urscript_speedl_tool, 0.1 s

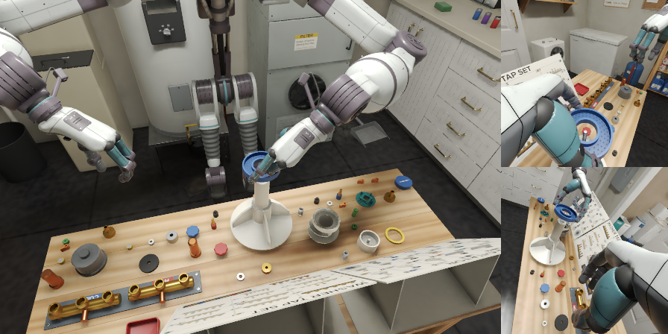R -335 501 488, 1 100 0, 95 -1 -32, 49, tips 21 23 153, 34 93 155, 9 93 155. L 25 542 538, -51 82 27, 46 0 89, 63, tips 21 -1 153, 22 -114 155, 9 -55 78. Camera 835, -1 72 70, 100 2 0

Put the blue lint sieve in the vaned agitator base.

speedl(in_tool([0.000, -0.001, 0.000, 0.00, 0.00, 0.00]), a=5) # right
rq_move(149) # right
set_thumb([0.000, 0.000, 0.000]) # right
set_index([0.000, 0.000, 0.000]) # right
set_middle([0.000, 0.000, 0.000]) # right
speedl(in_tool([-0.040, 0.001, 0.060, 0.00, 0.00, 0.00]), a=5) # left
rq_move(153) # left
set_thumb([0.000, 0.000, 0.000]) # left
set_index([0.000, 0.000, 0.000]) # left
set_middle([0.000, 0.000, 0.000]) # left
